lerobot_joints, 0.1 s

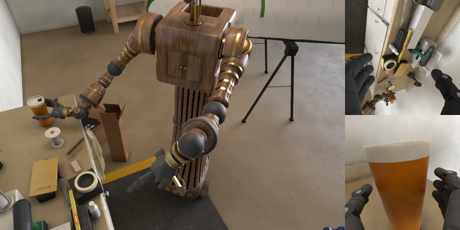R joints -8 40 72 123 64 23, 393 -782 118, 26 -97 0, -97 -26 -1, 110, tips 0 -65 145, 23 63 147, 0 63 147, -23 63 147. L joints 68 -2 52 -149 99 -19, 751 90 401, 28 -53 -80, 76 -38 53, 104, tips 0 62 145, 23 -60 147, 0 -60 147, -23 -59 147. Torso joints 921. Camera 1135 326 1165, -66 -25 -70, -36 93 1
{"right_j1.pos": -8.1, "right_j2.pos": 40.2, "right_j3.pos": 71.9, "right_j4.pos": 123.1, "right_j5.pos": 64.5, "right_j6.pos": 22.8, "right_grip.pos": 87, "right_thumb_x.pos": 0.0, "right_thumb_y.pos": -64.5, "right_thumb_z.pos": 144.9, "right_index_x.pos": 23.0, "right_index_y.pos": 63.2, "right_index_z.pos": 146.9, "right_middle_x.pos": 0.0, "right_middle_y.pos": 63.1, "right_middle_z.pos": 146.8, "right_ring_x.pos": -23.0, "right_ring_y.pos": 63.0, "right_ring_z.pos": 146.8, "left_j1.pos": 67.6, "left_j2.pos": -2.1, "left_j3.pos": 52.4, "left_j4.pos": -148.7, "left_j5.pos": 99.4, "left_j6.pos": -19.2, "left_grip.pos": 82, "left_thumb_x.pos": 0.0, "left_thumb_y.pos": 61.9, "left_thumb_z.pos": 144.9, "left_index_x.pos": 23.0, "left_index_y.pos": -59.9, "left_index_z.pos": 146.5, "left_middle_x.pos": 0.0, "left_middle_y.pos": -59.8, "left_middle_z.pos": 146.8, "left_ring_x.pos": -23.0, "left_ring_y.pos": -59.4, "left_ring_z.pos": 147.0, "t1.pos": 921.2}

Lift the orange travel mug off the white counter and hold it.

{"right_j1.pos": -7.7, "right_j2.pos": 40.2, "right_j3.pos": 71.1, "right_j4.pos": 123.1, "right_j5.pos": 64.0, "right_j6.pos": 23.0, "right_grip.pos": 88, "right_thumb_x.pos": 0.0, "right_thumb_y.pos": -65.7, "right_thumb_z.pos": 144.7, "right_index_x.pos": 23.0, "right_index_y.pos": 63.5, "right_index_z.pos": 146.8, "right_middle_x.pos": 0.0, "right_middle_y.pos": 63.5, "right_middle_z.pos": 146.7, "right_ring_x.pos": -23.0, "right_ring_y.pos": 63.3, "right_ring_z.pos": 146.7, "left_j1.pos": 67.6, "left_j2.pos": -2.1, "left_j3.pos": 52.5, "left_j4.pos": -148.6, "left_j5.pos": 99.4, "left_j6.pos": -19.1, "left_grip.pos": 83, "left_thumb_x.pos": 0.0, "left_thumb_y.pos": 62.1, "left_thumb_z.pos": 144.9, "left_index_x.pos": 23.0, "left_index_y.pos": -60.0, "left_index_z.pos": 147.3, "left_middle_x.pos": 0.0, "left_middle_y.pos": -59.7, "left_middle_z.pos": 146.8, "left_ring_x.pos": -23.0, "left_ring_y.pos": -59.8, "left_ring_z.pos": 146.9, "t1.pos": 921.2}
